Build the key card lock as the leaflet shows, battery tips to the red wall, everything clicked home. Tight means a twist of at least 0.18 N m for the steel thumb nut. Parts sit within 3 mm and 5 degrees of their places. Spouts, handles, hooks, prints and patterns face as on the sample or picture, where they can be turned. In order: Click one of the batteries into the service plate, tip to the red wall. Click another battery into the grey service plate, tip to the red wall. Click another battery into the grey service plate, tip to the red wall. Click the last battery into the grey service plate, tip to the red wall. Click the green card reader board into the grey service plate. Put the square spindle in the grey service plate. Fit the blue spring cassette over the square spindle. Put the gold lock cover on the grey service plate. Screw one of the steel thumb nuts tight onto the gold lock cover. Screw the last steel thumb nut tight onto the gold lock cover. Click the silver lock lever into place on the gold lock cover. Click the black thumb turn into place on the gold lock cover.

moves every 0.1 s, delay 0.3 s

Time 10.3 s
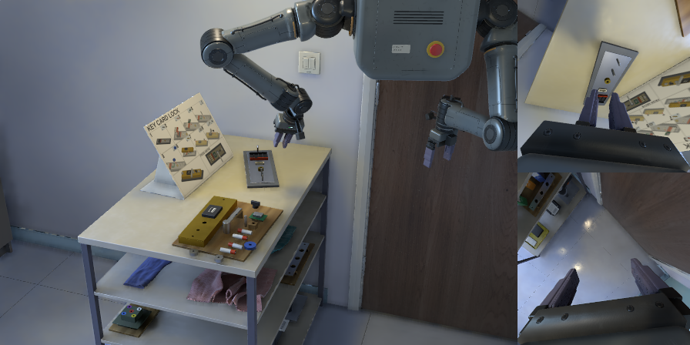C526 R656737760494599510582499557094e673672668 L515723768471588538404477482023e465621718

L489505473493515508500
L490506472493515508500
L491506472493515507500
L490505472493515507500
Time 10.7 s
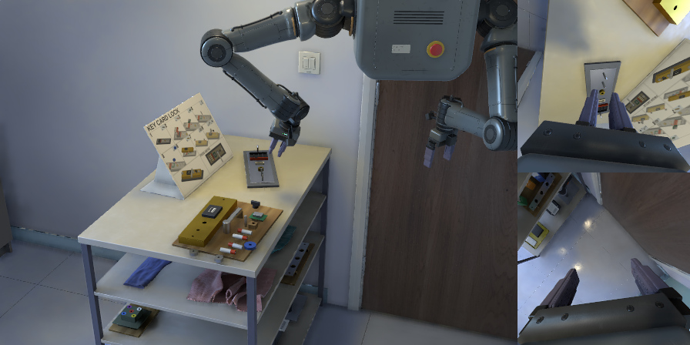C526 R656737761494599510582499557094e673672668 L510725755469588535407465507023e465621717

L489505472493515508500
L490505472493515508500
L490505472492515507500
L490505472492515507500
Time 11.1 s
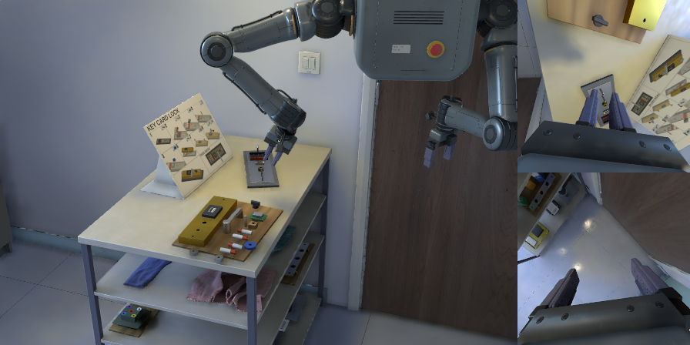C526 R656737760494599510582499557094e673672668 L505727743467588533416457532023e465621714

L490505472492515507500
L491506471492515507500
L490505472492515506500
L490505472492515506500
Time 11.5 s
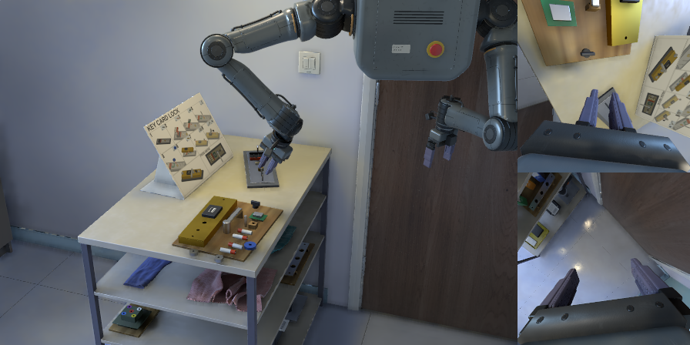C526 R656737761494599510582499557094e673672668 L501729730465588531431453555023e466621710

L490505472492515507500
L490505472492514506500
L490505471492514506500
L490505472492515506500
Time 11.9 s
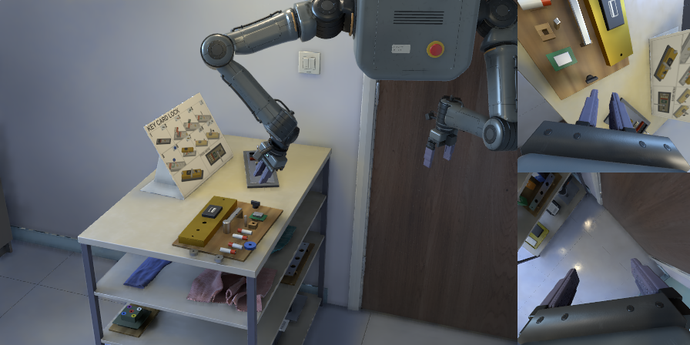C526 R656737761494599510582499557094e673672668 L496732718463588528451455575023e466621707

L491505471491515506500
L490505472491515506500
L490505472492515506500
L490505471491515506500
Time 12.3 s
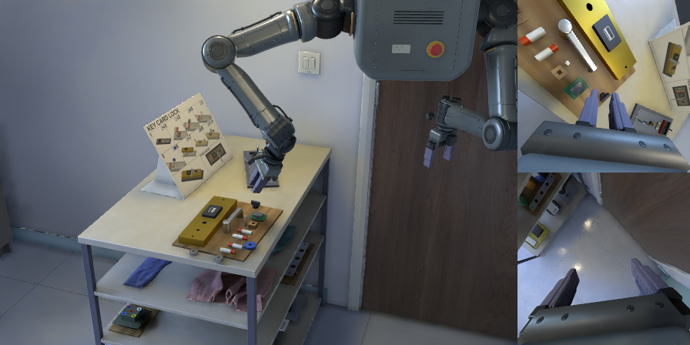C526 R656737760494599510582499557094e673672668 L491734703460588526477463590023e467622703

L491505471491514506500
L490505472491514505500
L490506472491515505500
L490507472491515505500e505507493
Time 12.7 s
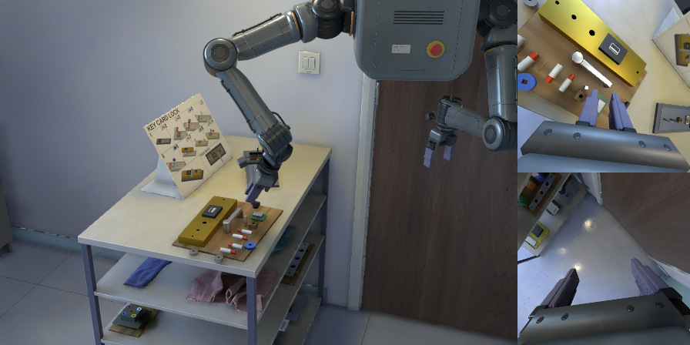C526 R656737760494599510582499557094e673672668 L487736692458588524499473596023e469623699

L490509471491514505500
L490511474491514505500
L491514475491513505500
L494514482494509503500
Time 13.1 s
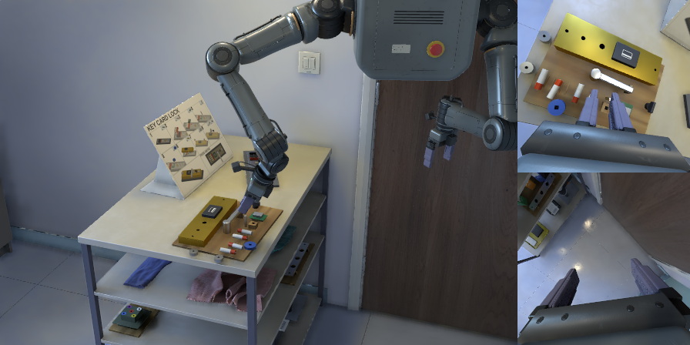C526 R656737760494599510582499557094e672672668 L483739680457587522523487597023e470626695

L498512490497505501500
L499509497498502501500
L500506499
hold
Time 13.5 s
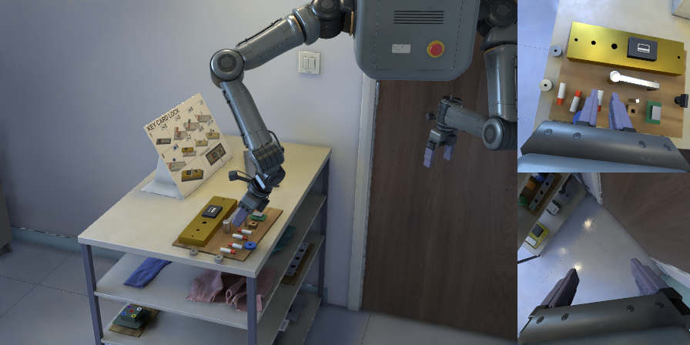C526 R656737760494599510582499557094e672672668 L479745670455587520539499592023e474630691

hold
L499500501
hold
hold
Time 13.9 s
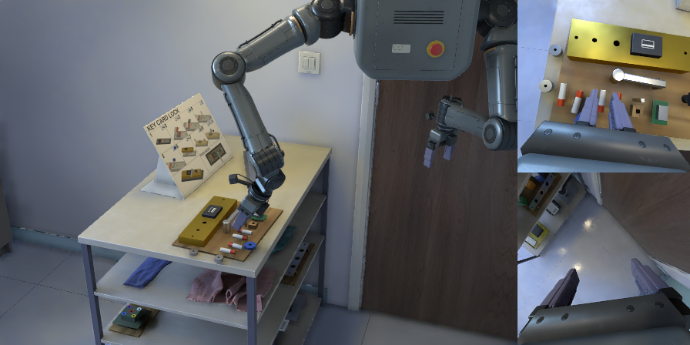C526 R656737760494599510582499557094e672672668 L479747670455587519540500592023e475631690

hold
L500504500
L500509501501499500500
L500516501
L500519500
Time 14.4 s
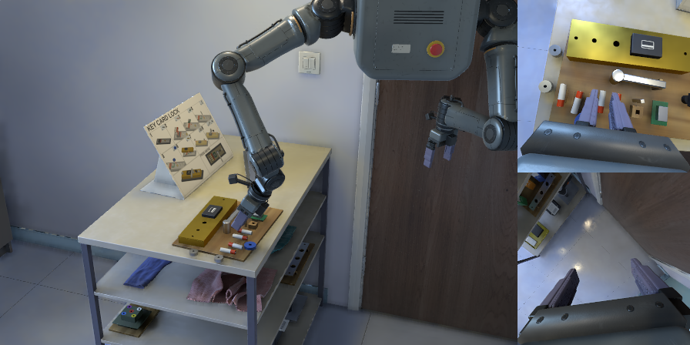C526 R656737760494599510582499557094e672672668 L479747670455587519540500592023e475631690

L500516500
L500511500
hold
L500501500
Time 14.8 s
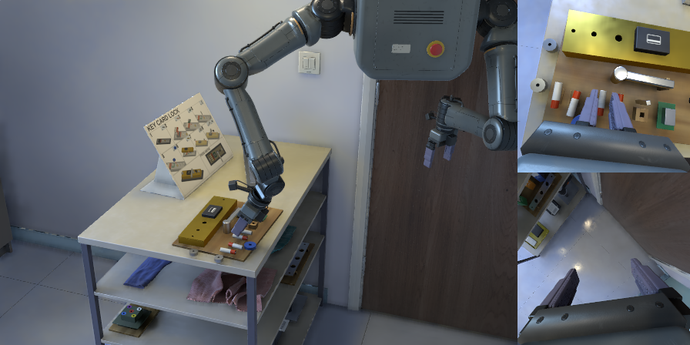C526 R656737760494599510582499557094e672672668 L479754670454587520539499592023e477635689

L500500500500500500487
hold
hold
hold
hold
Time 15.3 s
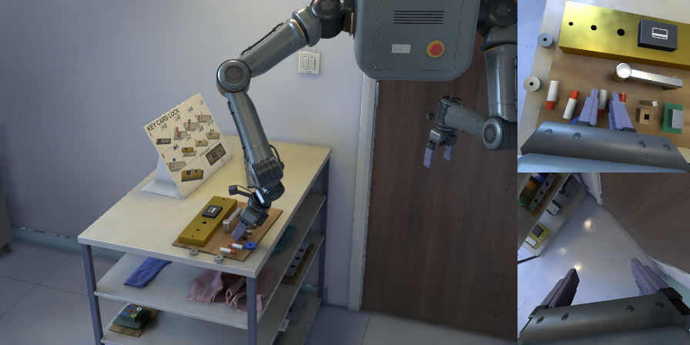C526 R656737760494599510582499557094e672672668 L479756671454587520539499592023e478636688

L500500500
hold
L500500499500500500497
hold
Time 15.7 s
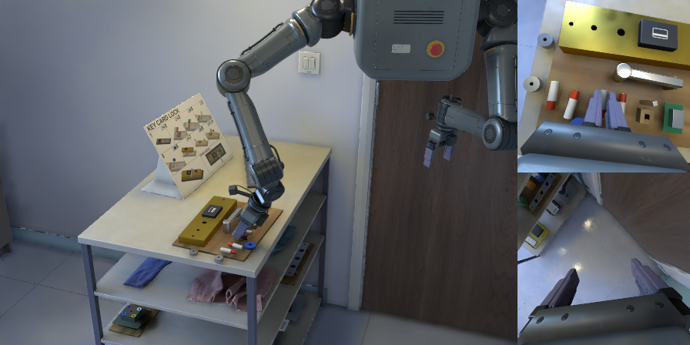C526 R656737760494599510582499557094e672672668 L479756671454587520539499592013e478636688

hold
hold
L500494500
L500487502
L501478507499501499500
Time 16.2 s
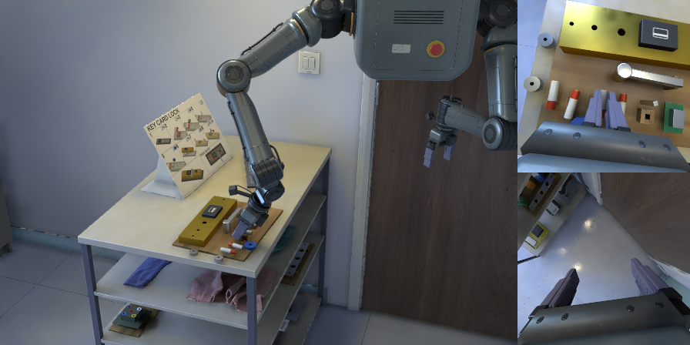C526 R656737760494599510582499557094e672672668 L479756670454587520539499592013e478636688

L502471516499503499500
L503473531499507499500
L506480543499509499500
L507488551499510498500
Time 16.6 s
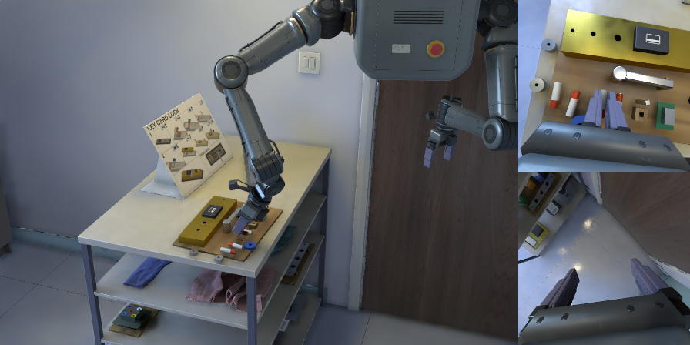C526 R656737760494599510582499557094e672672668 L479751671455587519539500592013e475633690

L508494553499511498500
L508498554499512498500
L508500554499511498500
L507500553499511499500
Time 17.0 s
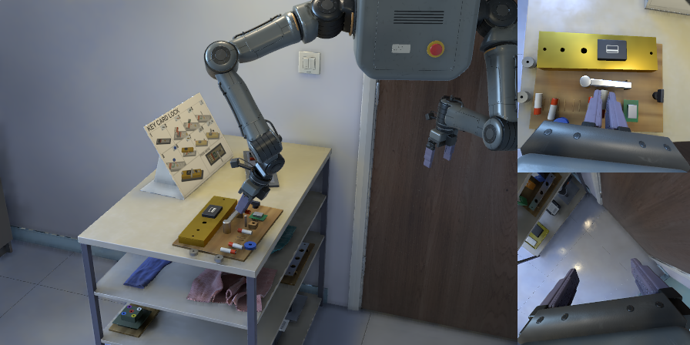C526 R656737760494599510582499557094e672672668 L482742689459588523550501586013e469625701

L507500553500511499500
L508500553500511498500
L508500553499512499500
L508500554500512499500
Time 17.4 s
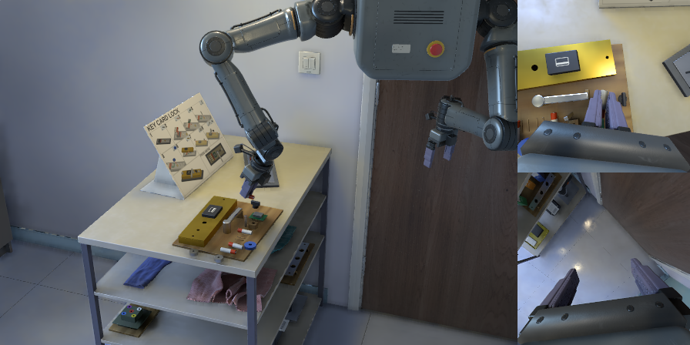C526 R656737760494599510582499557094e672672668 L485741713466590528565501576013e465619712

L508500553500511499500
L507500553500511499500
L507500553500511499500
L508500553500511500500
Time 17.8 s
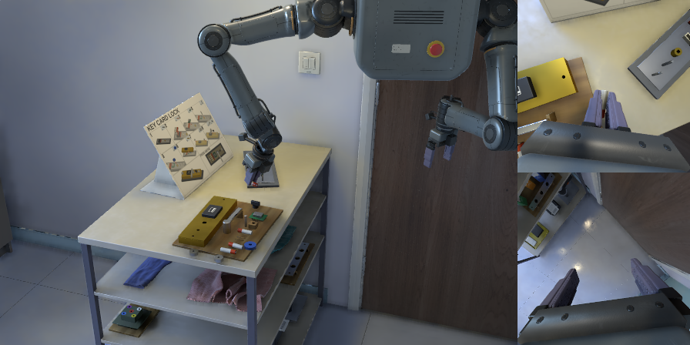C526 R656737760494599510582499557094e672672668 L489741736472590533577500564013e464615720

L509499553501511500500
L508499553501511500500
L507500553501511500500
L508500553501511500500
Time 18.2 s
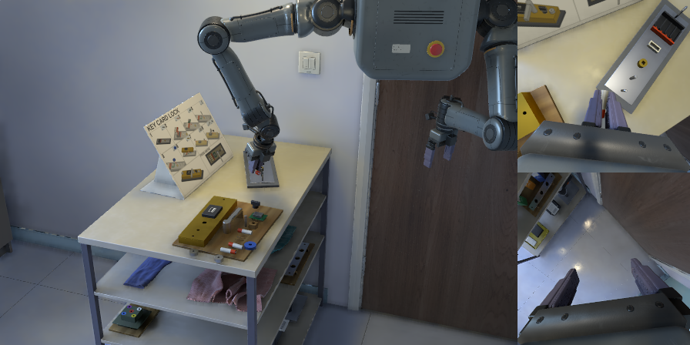C526 R656737760494599510582499557094e672672668 L493741760479590537587500550013e464613725

L508500553501511500500
L508500553502511500500
L508500553502511500500
L508503552502511501500
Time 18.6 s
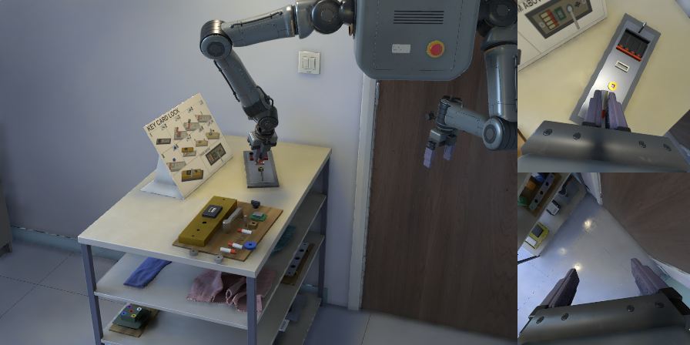C526 R656737760494599510582499557094e672672668 L496741784485590542594500534013e465618727

L507506551502511501500
L507512543502509501500
L505516533502507501500
L503516518501504500500
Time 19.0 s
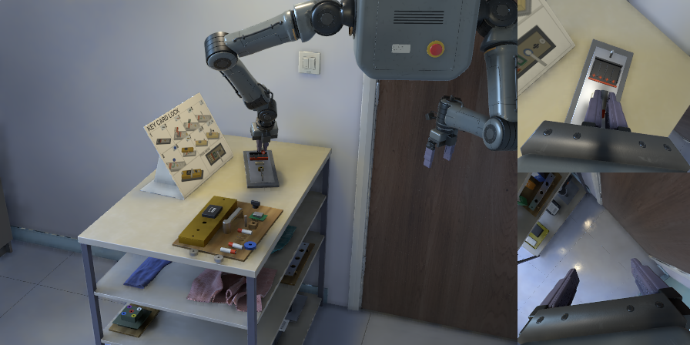C526 R656737760494599510582499557094e672672668 L500742810493588547599500515013e470632732

L501513507
L500509501
L500505499
hold
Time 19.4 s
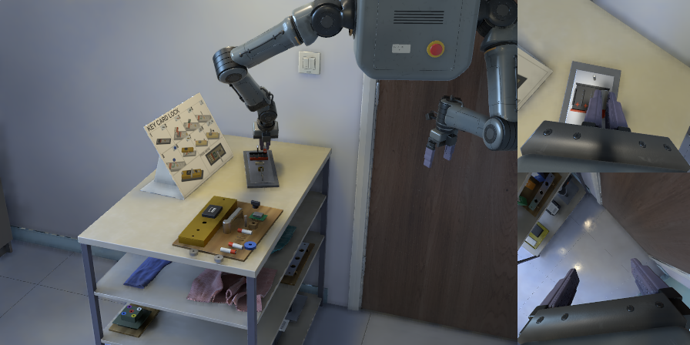C526 R656737760494599510582499557094e672672668 L502748822497587549600500507013e475640735

hold
L499500500
hold
L500500500
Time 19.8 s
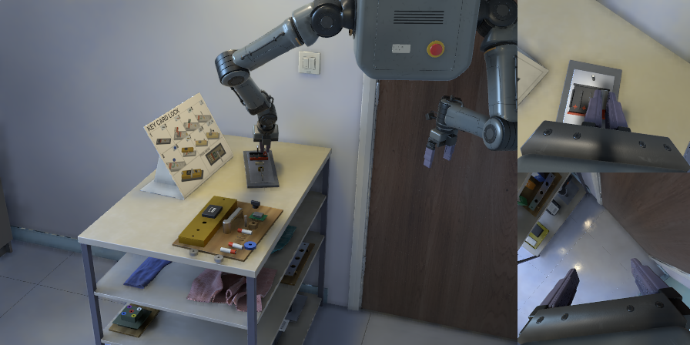C526 R656737760494599510582499557094e672672668 L503750823497587549600500507013e476642735

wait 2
L501502500501501500500
L501505501
L501506500
L500504500500500500507
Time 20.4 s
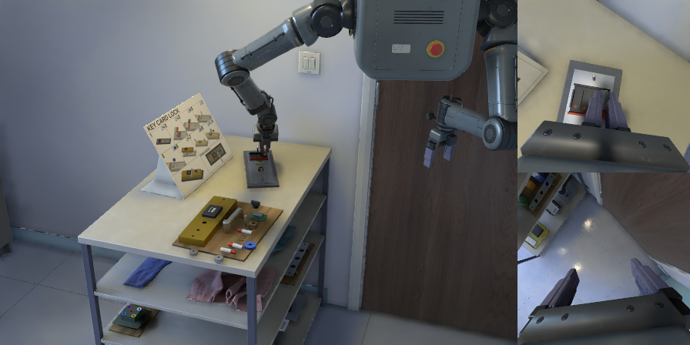C526 R656737760494599510582499557094e672672668 L502751823497587549600500507013e476642735

L500502500
hold
hold
hold
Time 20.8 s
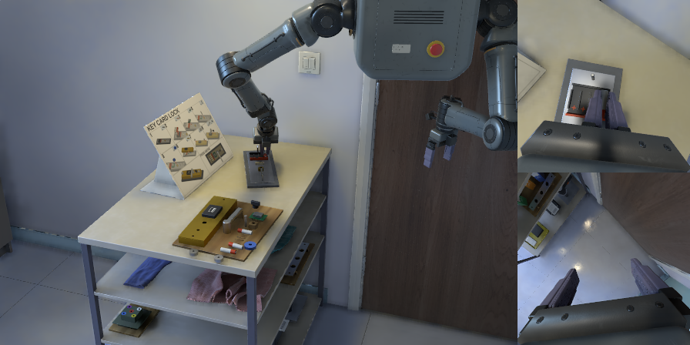C526 R656737760494599510582499557094e672672668 L503753823497587550600500506013e477643736

L500497500
L500494500
L500492500
L500493500
L500496500
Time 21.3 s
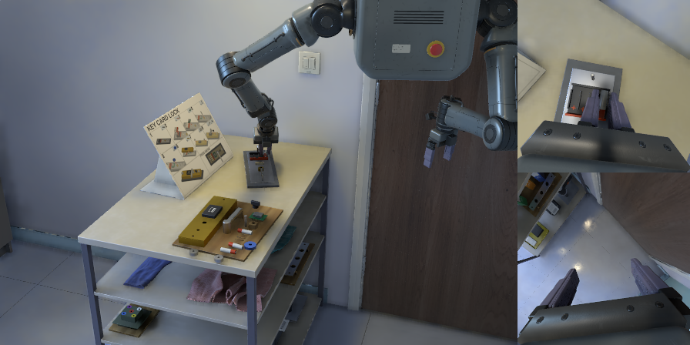C526 R656737760494599510582499557094e672672668 L503752823497587550600500506020e477643735

hold
hold
L499500500500500500481
hold
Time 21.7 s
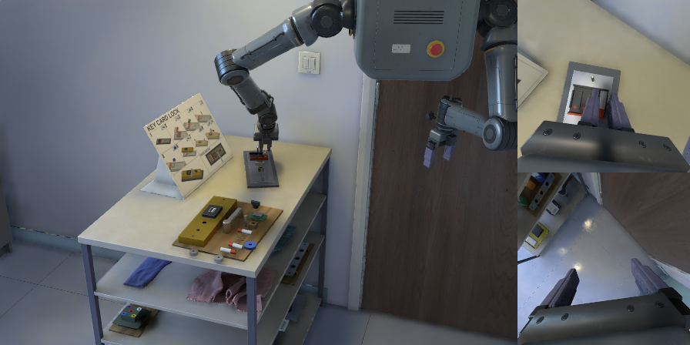C526 R656737760494599510582499557094e672672668 L503749823497587550600500506020e475641735

hold
hold
hold
hold
hold
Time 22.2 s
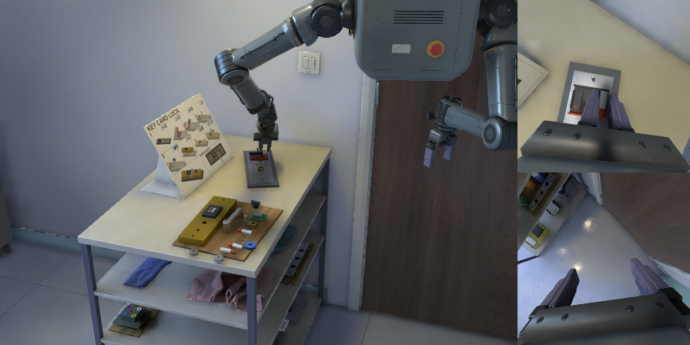C526 R656737760494599510582499557094e672672668 L503749823497587550600500506020e475641735

L501502500
L501505500
L501506500
L500506499
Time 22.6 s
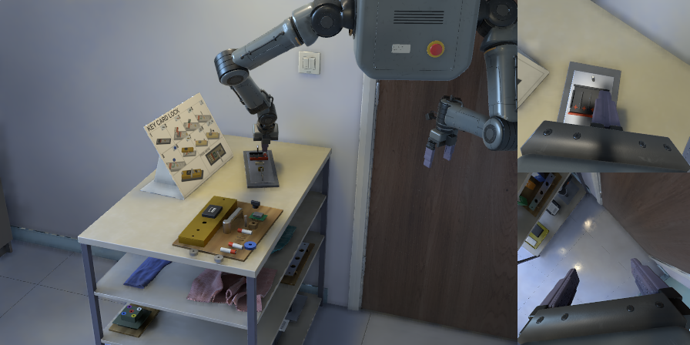C526 R656737760494599510582499557094e672672668 L503749823497587550600500506000e475641735

L500507499
L500506498
L500505498
hold
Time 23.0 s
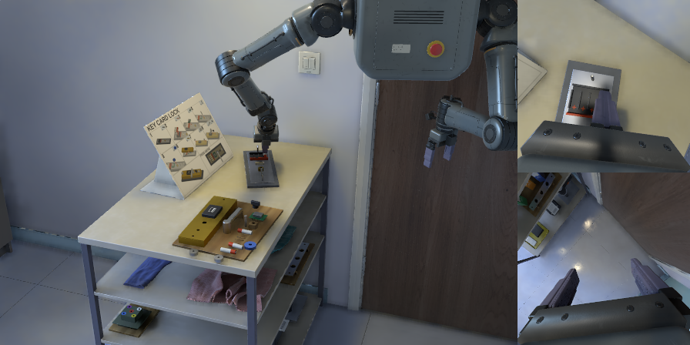C526 R656737760494599510582499557094e672672668 L503751823497587550600500506000e476642735

hold
L500499498
L500492496
L499481491499498499500
L497473482498496498523
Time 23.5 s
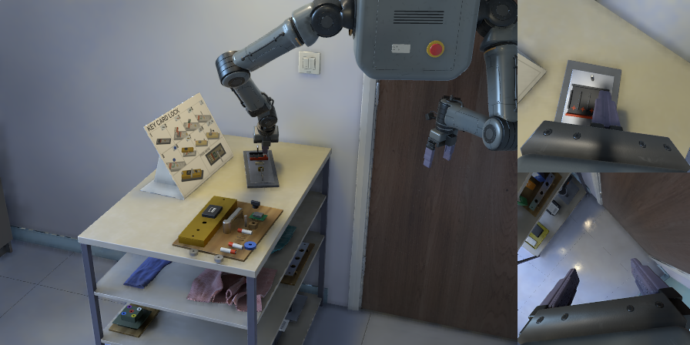C526 R656737761494599510582499557094e672672668 L503752823497587550600500506000e476643735

L495476467497494497500
L494484454496491495500
L494492447495490494500
L494496447495490494500
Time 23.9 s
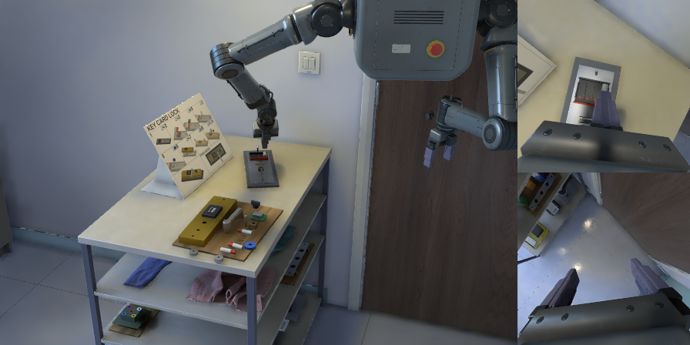C526 R656737761494599510582499557094e672672668 L502743817497588548599498510000e472635733

L494499447495489495500
L494501446494489495500
L494502445494489495500
L493501447495489495500
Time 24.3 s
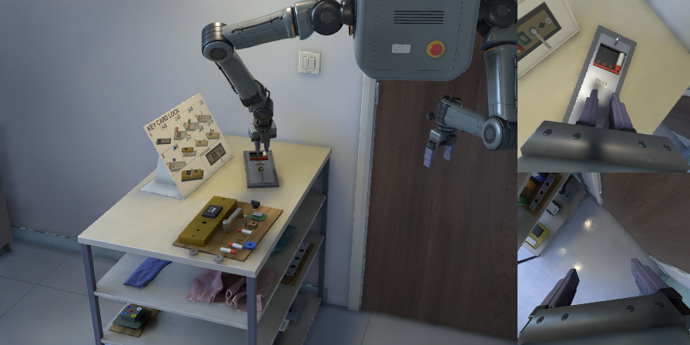C526 R656737760494599510582499557094e672672668 L499739791497592540596491528023e464616729

L494500447495489496500
L494500446495489496500
L494501446495489496500
L493501446494489497500
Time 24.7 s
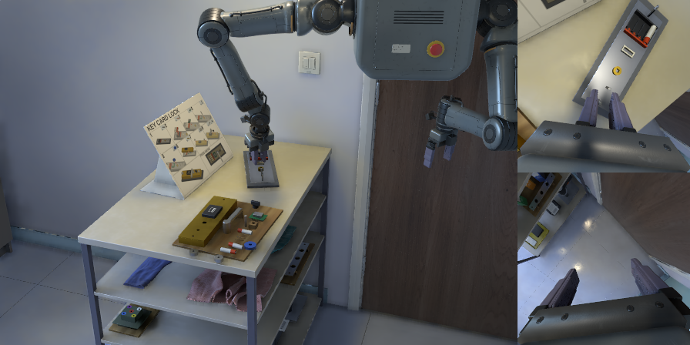C526 R656737760494599510582499557094e672672668 L496740769498594533589487543023e463608728

L493501446494489497500
L494501447495488497500
L494501446495488497500
L494501446494489497500
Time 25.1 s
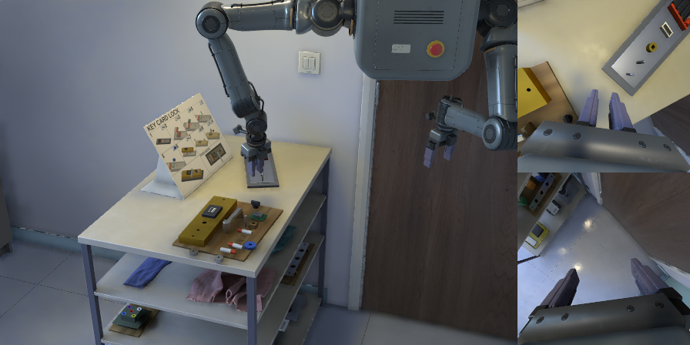C526 R656737760494599510582499557094e672672668 L493740745498597524580487559023e463602729

L494500446494489498500
L493500446495488498500
L493501446495488498500
L494501446494488499500
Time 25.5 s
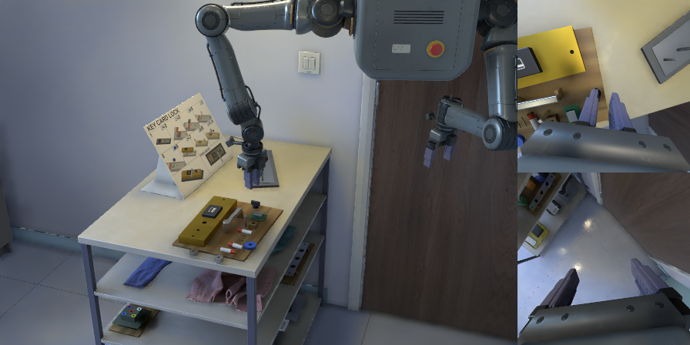C526 R656737760494599510582499557094e672672668 L490740721499599516568489573023e463602728

L494502446494489499500
L494504447495489499500
L495508454495490499500
L496511464496492499500
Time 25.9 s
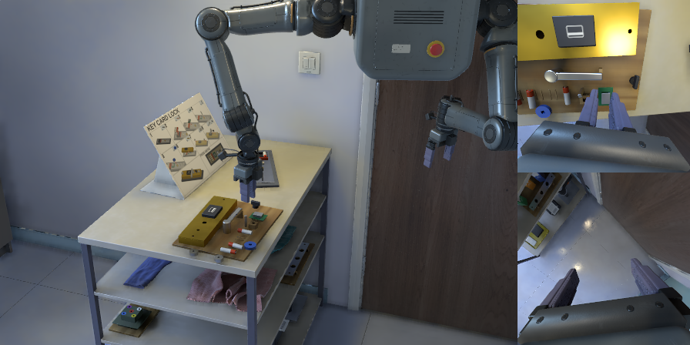C526 R656737760494599510582499557094e672672668 L487741694499600506551495586023e463607722

L497511478498495500500
L499511490
L500508497499499500500
L500505500
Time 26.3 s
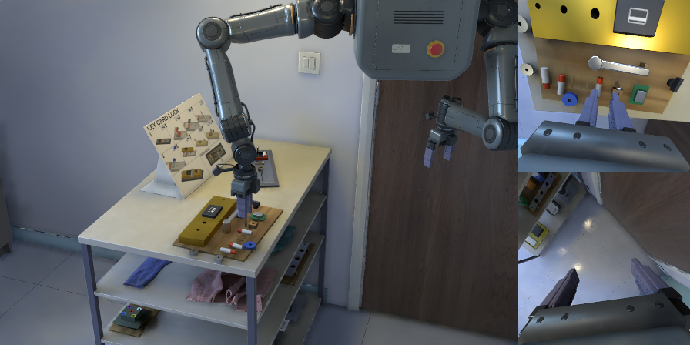C526 R656737760494599510582499557094e672672668 L485744679500600501540499592023e463612716

hold
hold
hold
hold
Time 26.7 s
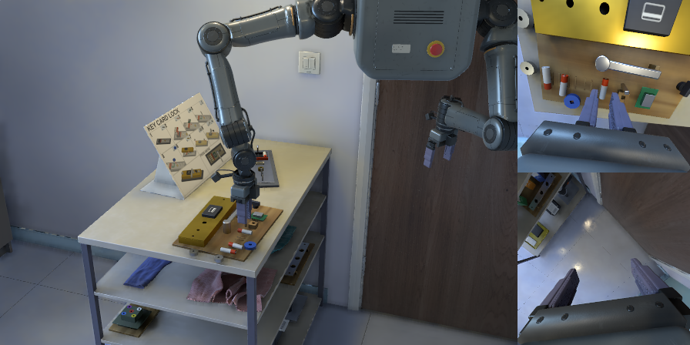C526 R656737760494599510582499557094e672672668 L485747677500600500539500592023e464615714

hold
L500505500
L501511501
L501518501
L500523500
L500519499
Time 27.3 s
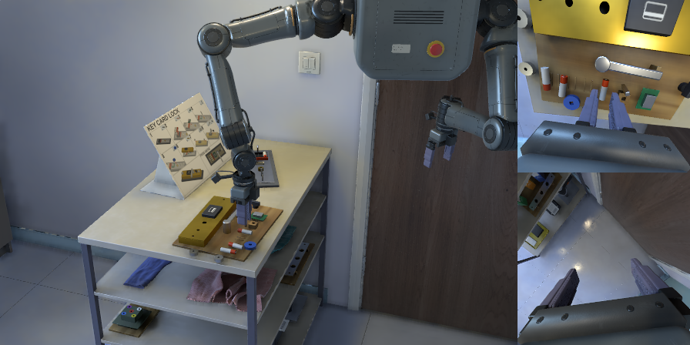C526 R656737760494599510582499557094e672672668 L485749677500600500539500592023e464615713

L501513500
hold
hold
L499500500500500501487
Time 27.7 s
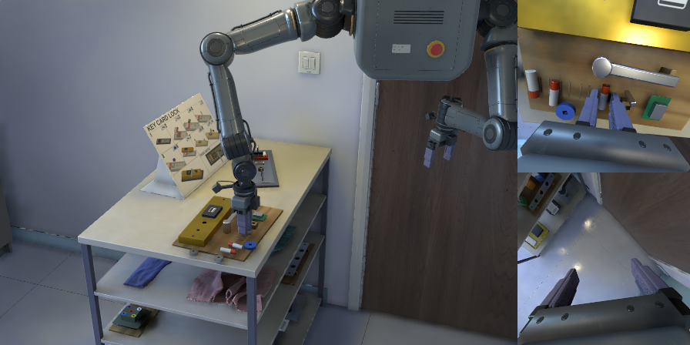C526 R656737760494599510582499557094e672672668 L485757677500600500539500592023e466621710

hold
hold
hold
hold
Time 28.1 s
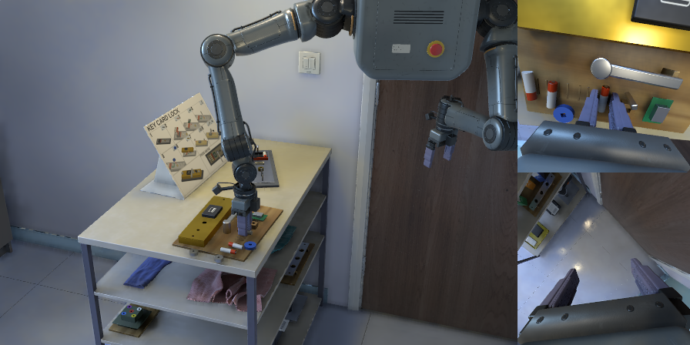C526 R656737760494599510582499557094e672672668 L485758678499600500539500592023e466622709

hold
hold
L500500500500500500497
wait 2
L500494500
L500488500
L499480502500499500500
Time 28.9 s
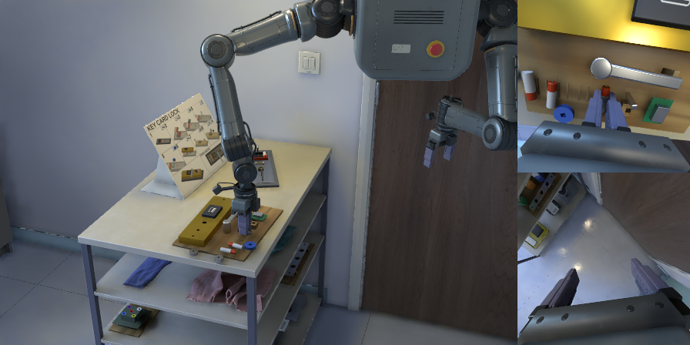C526 R656737760494599510582499557094e672672668 L485758678499600500539500592013e466622709

L501474507500497499500
L501474520500492500500
L502478533500487500500
L503486542500484499500
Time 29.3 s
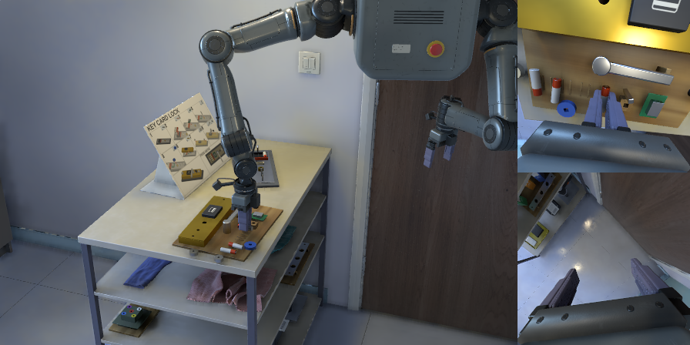C526 R656737760494599510582499557094e672672668 L485753678499600500538500592013e465619711

L502493543500482500500
L503497544500482500500
L503499543500482499500
L502500543500482500500
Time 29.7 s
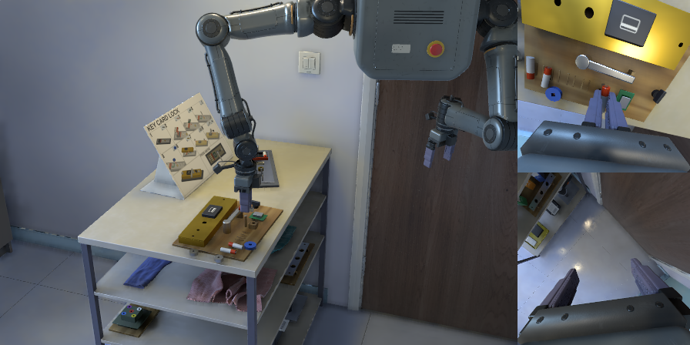C526 R656737760494599510582499557094e672672668 L486743691500600500521500598013e463608721

L502500543500482500500
L503500543500482500500
L502500543500483500500
L503500543500483500500
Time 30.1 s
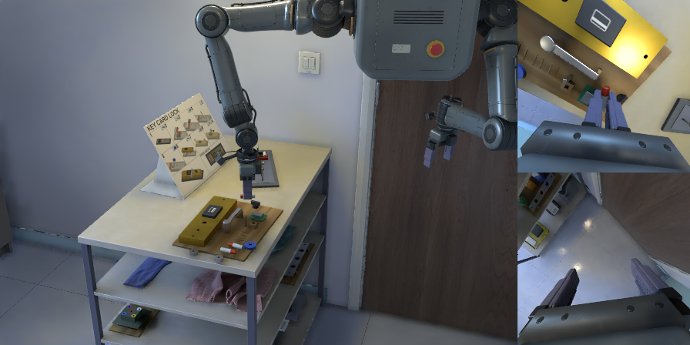C526 R656737760494599510582499557094e672672668 L487743710500600500493500600013e463603727

L503500543500482500500
L502500543500482500500
L502500543500482499500
L503500543500482500500
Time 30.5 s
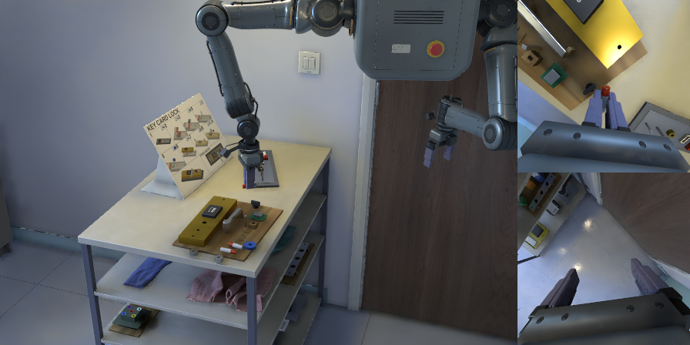C526 R656737760494599510582499557094e672672668 L488743729500600500467500594013e463601730

L503500544500482500500
L503500544500482500500
L502500543500482500500
L502500543500483500500
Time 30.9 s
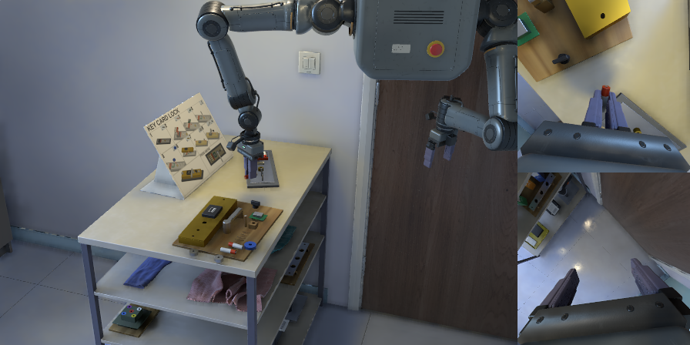C526 R656737760494599510582499557094e672672668 L489743748500600500442500582013e463604730

L503500543500483500500
L503500543500482500500
L502500543500482500500
L502500543500483500500
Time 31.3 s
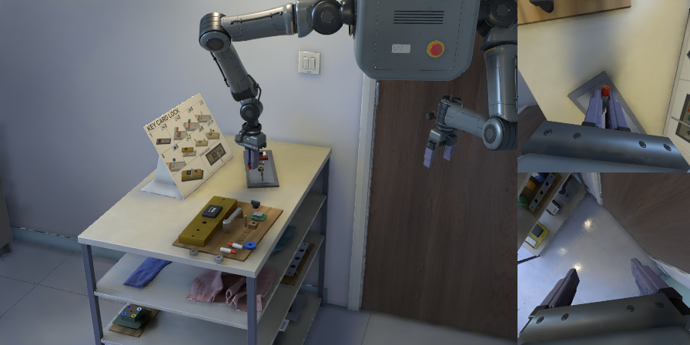C526 R656737760494599510582499557094e672672668 L491743770500600500420500560013e465617730

L503500543500482501500
L503501544500482501500
L502502544500483500500e518526525
L502504543500483500500
